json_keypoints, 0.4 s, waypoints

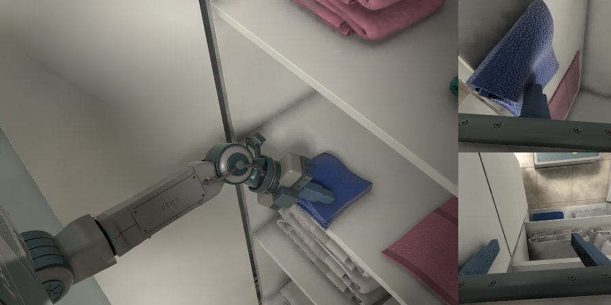R 474 -241 941, 0 0 -100, 0 100 0, 110. L 615 156 880, 67 -45 -60, 49 -34 80, 0. Camera 188 -330 1759, 30 59 -75, 81 -57 -13
{"right": {"points": [473.8, -240.6, 1060.9, 473.7, -305.6, 940.9, 473.7, -175.6, 940.8]}, "left": {"points": [534.8, 209.5, 951.9, 619.9, 152.7, 888.3, 610.0, 159.4, 872.3]}}

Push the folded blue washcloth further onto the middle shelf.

{"right": {"points": [475.0, -240.1, 1060.4, 474.9, -305.2, 940.4, 474.9, -175.2, 940.4]}, "left": {"points": [565.5, 218.4, 969.5, 650.4, 161.9, 905.5, 640.5, 168.7, 889.5]}}
